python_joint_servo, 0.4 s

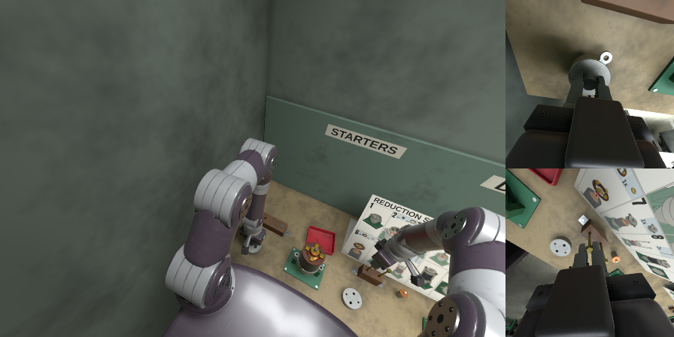R joints 9 29 52 79 0 20 -64, 427 -244 142, 1 0 -100, 82 -57 1, 12. L joints 3 47 44 101 0 -12 -4, 309 203 50, -1 0 -100, -1 -100 0, 26. Torso joints 903. Base. Camera 12 38 926, 57 32 -75, 48 -88 0
right.servo_j([0.150, 0.505, 0.903, 1.371, 0.002, 0.354, -1.119])
right.gripper.move(0.012)
left.servo_j([0.058, 0.825, 0.769, 1.767, 0.000, -0.213, -0.066])
left.gripper.move(0.026)
torso.move(0.903)
base.move(0.000, 0.000, 0.000)

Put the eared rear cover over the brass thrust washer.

right.servo_j([0.151, 0.504, 0.903, 1.372, 0.002, 0.353, -1.120])
right.gripper.move(0.000)
left.servo_j([-0.082, 0.590, 0.724, 1.945, 0.011, -0.113, -0.114])
left.gripper.move(0.015)
